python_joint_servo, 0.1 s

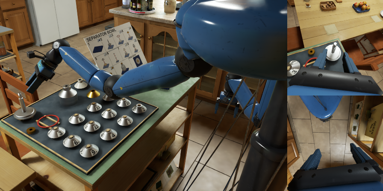R joints 17 -9 114 0 -106 31, 360 -302 769, -2 1 -100, 75 66 -1, 94. L joints 28 51 63 -38 -88 -126, 621 659 1040, 1 71 -71, 100 -1 0, 50. Torso joints 645. Base. Camera -429 647 1579, 75 -40 -53, -45 -89 2
right.servo_j([0.300, -0.152, 1.987, 0.001, -1.857, 0.547])
right.gripper.move(0.094)
left.servo_j([0.488, 0.882, 1.093, -0.669, -1.536, -2.204])
left.gripper.move(0.050)
torso.move(0.645)
base.move(0.000, 0.000, 0.000)

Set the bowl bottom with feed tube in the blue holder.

right.servo_j([0.300, -0.149, 2.010, 0.002, -1.883, 0.546])
left.servo_j([0.489, 0.889, 1.108, -0.669, -1.552, -2.217])
torso.move(0.628)
